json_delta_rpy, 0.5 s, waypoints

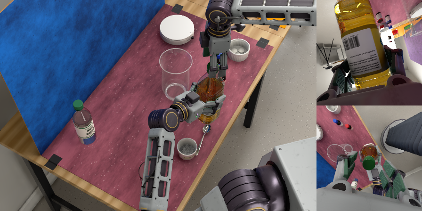R 496 183 405, 1 1 -100, -100 9 -1, 72. L 499 182 234, 47 -82 -34, 87 50 1, 75. Camera -356 546 1527, 55 -12 -83, -25 -97 -3

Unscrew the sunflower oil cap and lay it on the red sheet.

{"right": {"position": {"x": 0.2, "y": -0.7, "z": -7.8}, "rotation": {"roll": -0.3, "pitch": 0.2, "yaw": -0.5}, "grip": 0.00}, "left": {"position": {"x": -0.3, "y": 0.2, "z": 1.6}, "rotation": {"roll": 0.1, "pitch": -0.1, "yaw": 0.0}, "grip": 0.63}}
